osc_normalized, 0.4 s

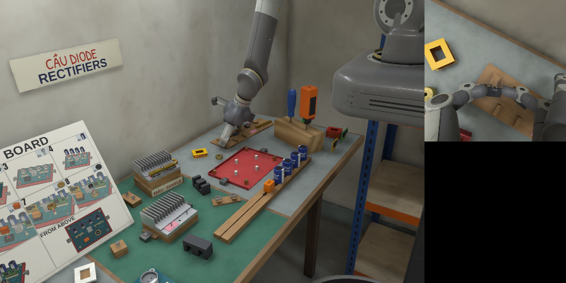R 634 -118 14, 44 6 -90, 34 -94 10, 26, tips 0 -26 157, 30 120 161, 0 23 159, -30 120 161. Base. Camera -41 796 570, 56 -70 -44, -80 -60 -7

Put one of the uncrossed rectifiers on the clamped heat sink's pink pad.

[0.000, 0.000, 0.000, 0.000, 0.000, 0.000, 0.89, 0.000, 0.010, -0.004, 0.000, -0.061, 0.042, 0.000, -0.015, -0.005, 0.000, -0.051, 0.036, 0.000, 0.000, 0.000]
